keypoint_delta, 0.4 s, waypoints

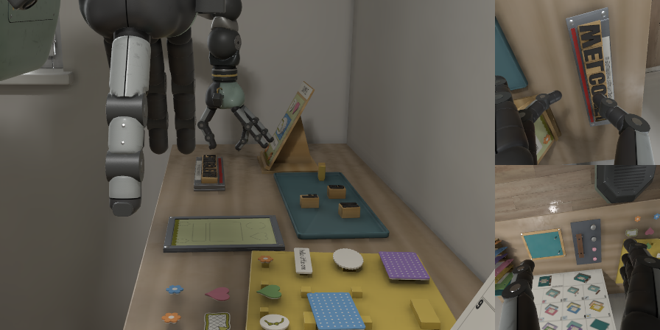R -73 105 406, 0 100 0, -1 0 100, 126, tips 0 -75 145, 23 74 147, 0 74 147, -23 74 147. L -49 315 1347, 1 100 -1, -97 1 23, 45, tips 0 32 145, 23 -98 133, 0 -31 147, -23 -102 129. Base. Camera 398, 0 26 96, 100 -1 0

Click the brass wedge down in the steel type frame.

R500501500500500499500499499 L568499424503499522478502471t500500500i500496497m500500500r500499500 B500500500
